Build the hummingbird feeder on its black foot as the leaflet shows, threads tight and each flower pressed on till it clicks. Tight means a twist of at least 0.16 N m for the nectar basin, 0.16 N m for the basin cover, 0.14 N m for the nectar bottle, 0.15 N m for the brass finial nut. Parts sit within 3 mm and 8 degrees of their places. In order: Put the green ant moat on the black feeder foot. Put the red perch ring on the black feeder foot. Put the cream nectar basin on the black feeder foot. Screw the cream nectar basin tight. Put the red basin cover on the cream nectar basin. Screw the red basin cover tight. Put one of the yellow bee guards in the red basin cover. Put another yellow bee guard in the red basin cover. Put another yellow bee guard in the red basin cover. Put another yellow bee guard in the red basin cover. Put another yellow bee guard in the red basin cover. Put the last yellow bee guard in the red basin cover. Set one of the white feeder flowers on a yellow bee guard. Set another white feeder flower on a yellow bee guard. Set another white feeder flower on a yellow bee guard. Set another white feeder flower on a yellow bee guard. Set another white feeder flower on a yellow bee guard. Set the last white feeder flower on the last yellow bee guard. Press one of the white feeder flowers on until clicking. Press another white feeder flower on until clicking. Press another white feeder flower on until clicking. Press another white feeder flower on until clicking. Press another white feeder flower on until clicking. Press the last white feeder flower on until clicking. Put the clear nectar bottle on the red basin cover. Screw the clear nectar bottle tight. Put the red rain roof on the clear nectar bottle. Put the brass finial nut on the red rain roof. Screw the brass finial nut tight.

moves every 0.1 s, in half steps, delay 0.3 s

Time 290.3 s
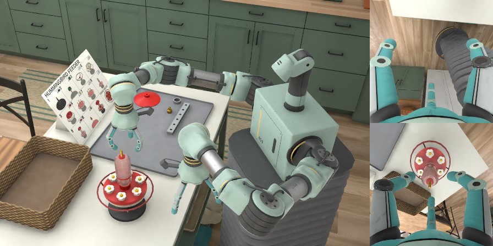C539 R452754540500600500488500401073t500455647i539522646m461522647e484716600 L509757483500600500469500595142t500582647i571459647m429459647e550710428

B499499501
hold
hold
B500500501
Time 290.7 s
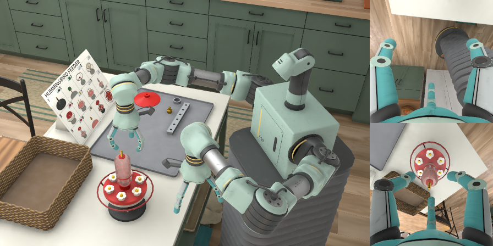C539 R452754540500600500489500401073t500455647i539522646m461522647e485716600 L510757484500600500469500595142t500582647i571459647m429459647e552710429

B499499501
hold
B498498501
B498498502
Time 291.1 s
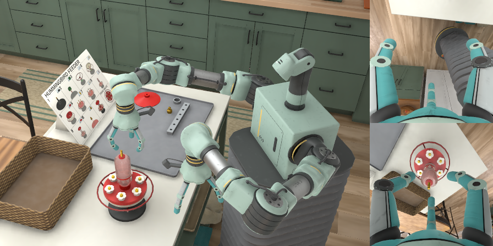C539 R453754540500600500489500401073t500455647i539522646m461522647e485716600 L510758484500600500468500595142t500582647i571459647m429459647e553710429

B498498503
B498498503
B498497503
B498497503
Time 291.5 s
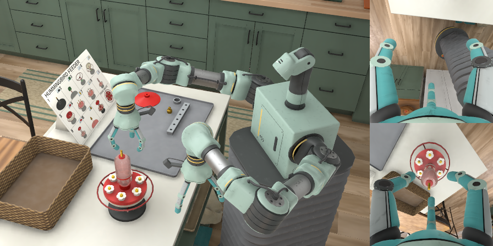C539 R453754541500600500490500401073t500455647i539522646m461522647e485716601 L511757484500600500468500595142t500582647i571459647m429459647e554710430

B498497503
B497497503
B497497503
B497497504
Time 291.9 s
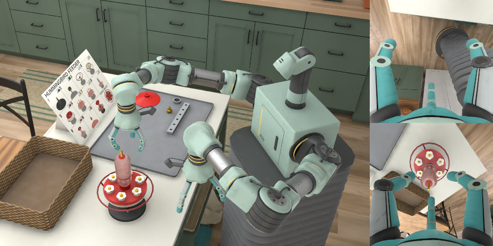C539 R454754540500600500490500400073t500455647i539522646m461522647e485716601 L512758485500600500467500594142t500582647i571459647m429459647e555710431

B496496504
B496496504
B496496504
B497496504
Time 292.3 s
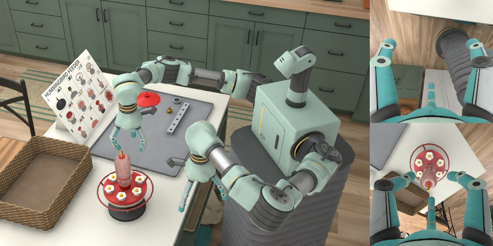C539 R455754541500600500491500400073t500455647i539522646m461522647e485716601 L513757485500600500466500594142t500582647i571459647m429459647e557710432

B496496505
B496496505
B496496505
B497495504
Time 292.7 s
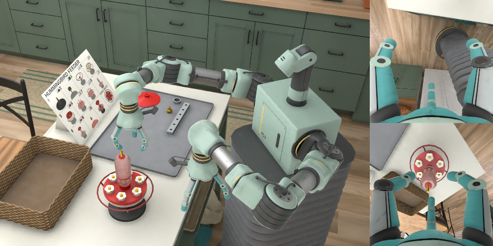C539 R456754541500600500493500400073t500455647i539522646m461522647e485716602 L515757487500600500465500594142t500582647i571459647m429459647e559710434

B496495504
B496496505
B496496505
B496496504
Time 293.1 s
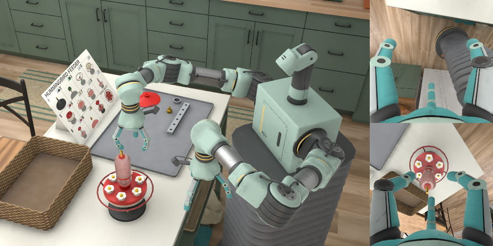C539 R457754541500600500494500400073t500455647i539522646m461522647e486716602 L517757488500600500464500593142t500582647i571459647m429459647e562710435

B496496504
B497496504
B497496505
B496496504
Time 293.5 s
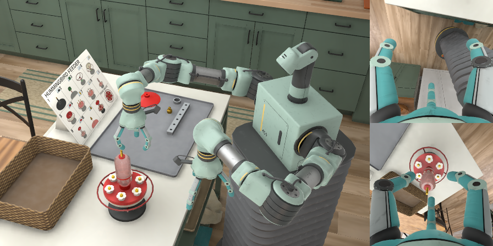C539 R458754542500600500495500400073t500455647i539522646m461522647e486716603 L518758489500600500463500593142t500582647i571459647m429459647e564710437

B496496504
B497496504
B497497504
B497497503
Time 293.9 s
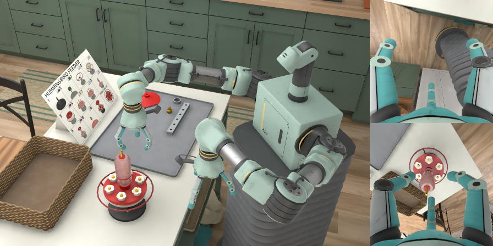C539 R459755542500600500496500400073t500455647i539522646m461522647e486716604 L520758490500600500462500592142t500582647i571459647m429459647e567710439

B497497503
B498497503
B498498503
B498498502
